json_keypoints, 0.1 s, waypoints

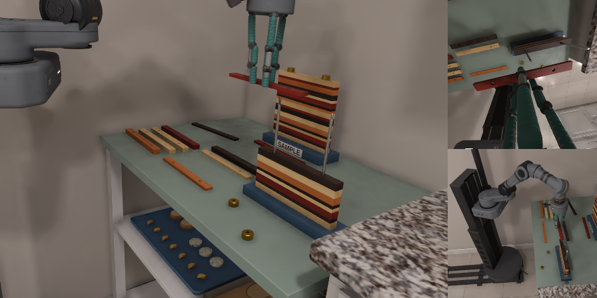R 611 -88 296, -1 0 -100, 79 -61 -1, 32. Base. Camera 312 -924 442, 24 91 -34, 97 -23 5
{"arm": {"points": [612.7, -88.5, 416.3, 590.6, -72.4, 296.5, 632.1, -104.5, 296.0]}, "base": [0.0, 0.0, 0.000]}

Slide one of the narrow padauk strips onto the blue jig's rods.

{"arm": {"points": [644.3, -126.8, 416.3, 624.8, -114.5, 296.4, 661.7, -139.4, 296.1]}, "base": [-0.2, -0.1, 0.000]}
